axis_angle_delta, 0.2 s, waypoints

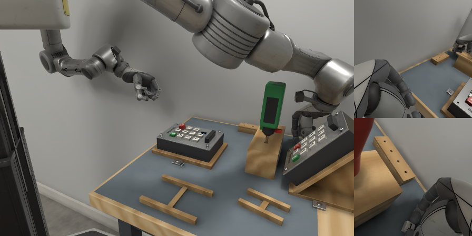R 725 -327 892, -7 -14 -99, 44 89 -15, 2, tips 17 37 122, 19 64 124, 7 47 80, -10 43 71. L 363 23 980, 4 -72 -69, -99 -13 9, 3, tips 17 -36 122, 18 -65 124, 7 -47 81, -11 -44 71. Base. Camera 123 -764 1230, 37 85 -36, 92 -40 1

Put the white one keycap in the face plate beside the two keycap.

right position: 0.0 0.0 0.6; rotation: 0.01 0.07 -1.00 0.5; gripper: 0.0; thumb: 0.1 0.5 -0.2; index: 0.1 -0.4 -0.2; middle: 0.0 0.0 -0.3; ring: 0.0 0.0 -0.3
left position: 0.0 0.0 0.0; gripper: 0.4; thumb: 0.0 0.1 0.0; index: 0.0 0.0 0.0; middle: 0.0 0.0 0.0; ring: 0.0 0.0 0.1
base: 0.0 0.0 0.0
